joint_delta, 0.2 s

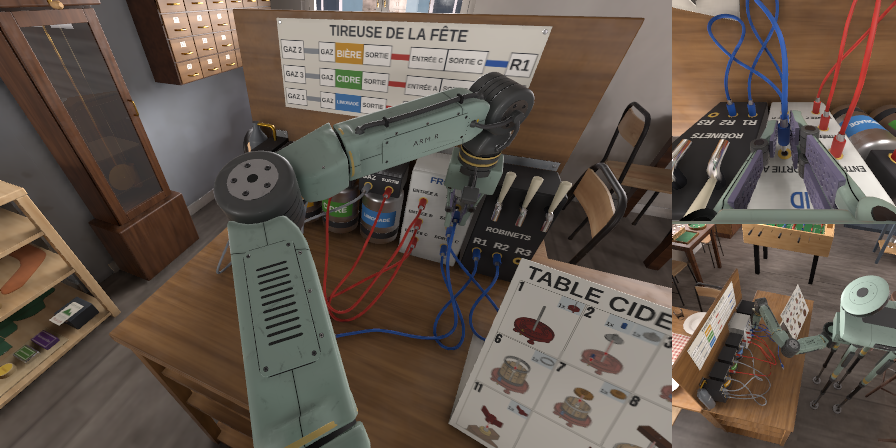R joints -48 108 77 95 -100 -93 -49, 780 -18 194, 20 0 -98, 0 100 0, 15. Torso joints 602. Base. Camera 235 33 563, 72 30 -63, 38 -92 0

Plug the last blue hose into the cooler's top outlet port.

R507500503488503499501485
